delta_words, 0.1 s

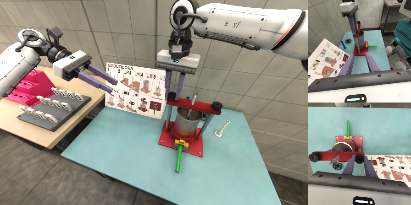R 77 274 340, 0 100 0, -91 0 42, 34. L -171 234 351, 81 57 -9, -11 0 -99, 45. Base. Camera 562, 0 68 73, 100 0 0

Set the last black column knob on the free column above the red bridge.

R down 5 close 34 B500500500
